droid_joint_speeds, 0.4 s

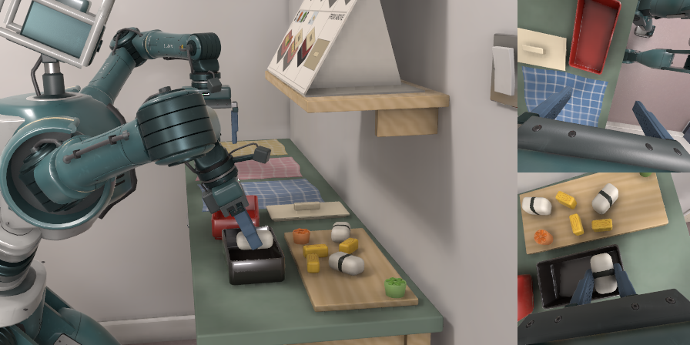R joints 123 51 -114 141 -101 76 93, 368 -174 875, 42 -2 -91, -5 -100 0, 36. L joints 146 55 -119 123 -55 90 -35, 330 220 980, 0 0 -100, -100 9 0, 110. Torso joints 248. Base. Camera 193 -1305 1281, 16 96 -24, 99 -17 -2

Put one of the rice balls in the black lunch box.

[-0.13, -0.02, -0.07, 0.03, -0.19, -0.04, 0.09, 0.68, 0.00, 0.00, 0.00, 0.00, 0.00, 0.00, 0.00, 0.00, 0.000, 0.000, 0.000, 0.000]
